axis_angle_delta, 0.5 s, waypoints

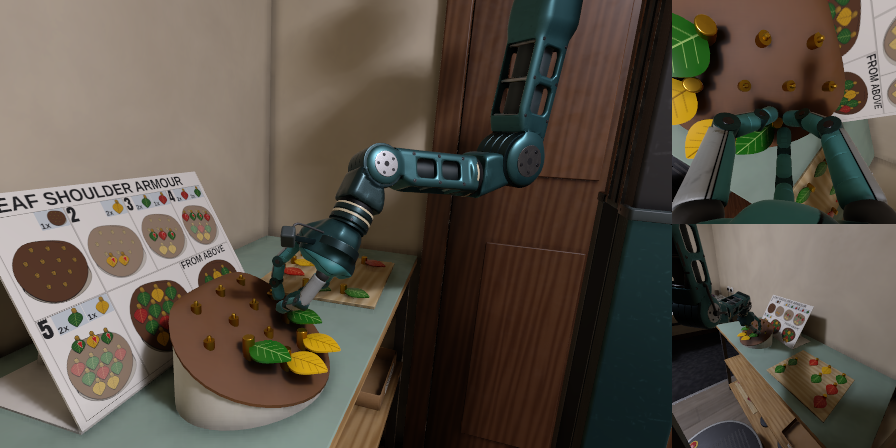R 394 281 105, 62 4 -78, 47 -82 33, 13, tips 0 -17 152, 7 4 151, -17 10 152. Base. Camera 99 794 356, 38 -90 -22, -92 -40 5

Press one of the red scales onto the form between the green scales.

position: 0.5 -6.0 3.2; rotation: 0.18 0.97 0.16 0.3; gripper: 4.2; thumb: 0.0 -1.1 0.0; index: 1.8 1.1 0.2; middle: -0.9 0.5 0.1
base: 0.0 0.0 0.0
